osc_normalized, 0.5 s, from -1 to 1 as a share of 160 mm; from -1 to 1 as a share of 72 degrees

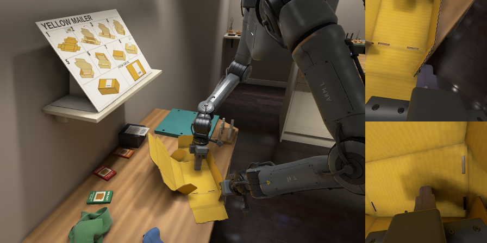R 245 0 836, 6 22 -97, 31 -93 -19, 0. L 121 163 866, 25 -50 -83, -95 -30 -10, 0. Base. Camera 195 824 1569, 12 -85 -51, -99 -14 0

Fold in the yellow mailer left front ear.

[-0.001, 0.002, -0.002, 0.000, -0.002, -0.003, 1.00, 0.265, -0.158, 0.038, 0.000, 0.000, 0.000, 1.00, 0.000, 0.000, 0.000]
